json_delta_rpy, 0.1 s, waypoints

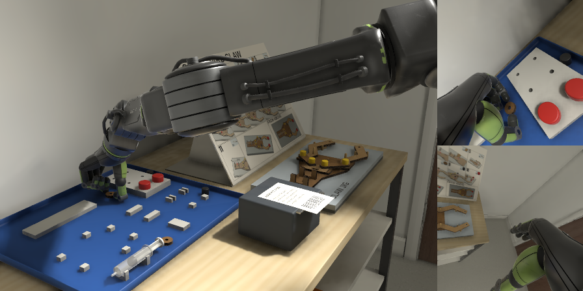R 380 -138 362, 0 0 -100, 100 0 0, 96, tips 15 -12 123, 21 106 124, 4 106 125, -13 107 122, -28 104 102. L 500 620 1, 0 0 -100, -85 -53 0, 13, tips 17 -27 107, 18 -67 108, 6 -43 74, -10 -40 66, -21 -40 60. Base. Camera -465 675 450, 90 -28 -33, -29 -96 0

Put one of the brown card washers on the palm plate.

{"right": {"position": {"x": 0.0, "y": -0.1, "z": 0.0}, "rotation": {"roll": 0.1, "pitch": -0.1, "yaw": 0.0}}, "left": {"position": {"x": 0.0, "y": 0.0, "z": 0.2}, "rotation": {"roll": 0.0, "pitch": -0.1, "yaw": -0.8}, "grip": 0.09, "thumb": {"thumb_x": 0.4, "thumb_y": -1.6, "thumb_z": -0.1}, "index": {"index_x": 0.0, "index_y": 6.1, "index_z": 0.0}, "middle": {"middle_x": 0.0, "middle_y": 0.0, "middle_z": -0.7}, "ring": {"ring_x": -0.2, "ring_y": 0.0, "ring_z": 0.1}, "little": {"little_x": 0.5, "little_y": 1.0, "little_z": 0.1}}, "base": {"forward": 0.0, "left": 0.1, "turn_left": 0.0}}
